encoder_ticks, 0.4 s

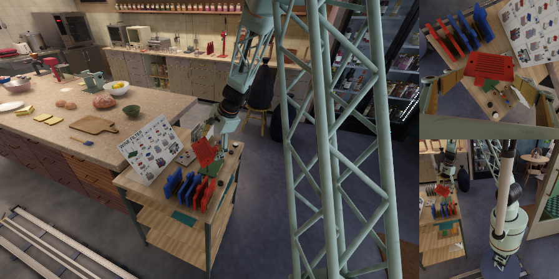R joints 9 32 118 44 23 30, 763 -24 1077, 26 23 -94, 94 17 30, 150. Torso joints 222. Base. Head -16 37. Camera 64 186 1666, 77 -23 -60, -28 -96 0
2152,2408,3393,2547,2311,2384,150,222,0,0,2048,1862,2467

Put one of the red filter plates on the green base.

2264,2459,3381,2832,2457,2395,143,222,0,0,2048,1863,2467
